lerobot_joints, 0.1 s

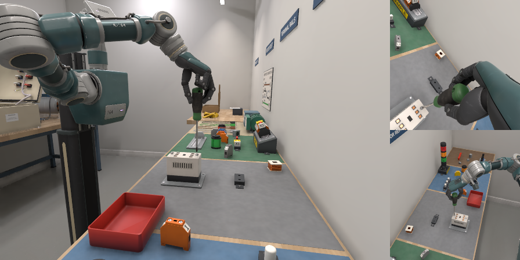R joints 118 56 -95 113 92 -68 30, 514 -121 267, 3 -3 -100, 86 50 1, 24, tips 15 27 124, 23 67 125, 6 65 125, -11 43 56, -22 42 50. Torso joints 599. Base. Camera 713 -770 302, -30 94 -19, 95 30 0
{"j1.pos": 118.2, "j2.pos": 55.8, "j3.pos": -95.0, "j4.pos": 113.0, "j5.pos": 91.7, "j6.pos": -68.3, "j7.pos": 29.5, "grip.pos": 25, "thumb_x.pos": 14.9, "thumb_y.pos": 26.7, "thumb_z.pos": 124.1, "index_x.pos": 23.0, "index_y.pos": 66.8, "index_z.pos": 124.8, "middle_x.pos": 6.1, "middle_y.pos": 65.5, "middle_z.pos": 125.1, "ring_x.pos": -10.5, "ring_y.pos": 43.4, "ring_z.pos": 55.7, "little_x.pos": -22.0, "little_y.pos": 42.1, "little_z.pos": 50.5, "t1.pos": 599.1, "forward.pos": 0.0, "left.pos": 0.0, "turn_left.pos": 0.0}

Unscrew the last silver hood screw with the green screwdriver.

{"j1.pos": 122.3, "j2.pos": 50.0, "j3.pos": -98.5, "j4.pos": 115.8, "j5.pos": 81.2, "j6.pos": -79.9, "j7.pos": 62.5, "grip.pos": 10, "thumb_x.pos": 17.6, "thumb_y.pos": 50.6, "thumb_z.pos": 116.1, "index_x.pos": 21.1, "index_y.pos": 51.4, "index_z.pos": 119.8, "middle_x.pos": 5.8, "middle_y.pos": 58.1, "middle_z.pos": 122.8, "ring_x.pos": -10.7, "ring_y.pos": 43.7, "ring_z.pos": 55.5, "little_x.pos": -21.6, "little_y.pos": 42.1, "little_z.pos": 50.4, "t1.pos": 598.9, "forward.pos": 0.1, "left.pos": 0.1, "turn_left.pos": 0.0}
